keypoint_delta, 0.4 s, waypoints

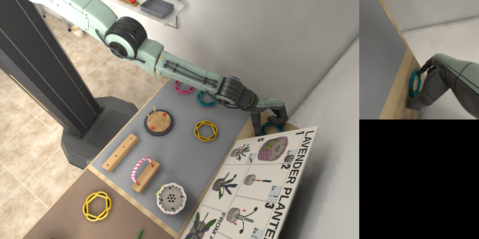R 324 685 356, 40 73 -55, 82 -2 58, 64, tips 19 -1 149, 20 111 150, 8 53 90, -13 48 79. Camera 700, -2 86 51, 100 2 0

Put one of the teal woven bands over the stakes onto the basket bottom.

R499500500507500505493500495t500505500i500493500m499500499r500500499
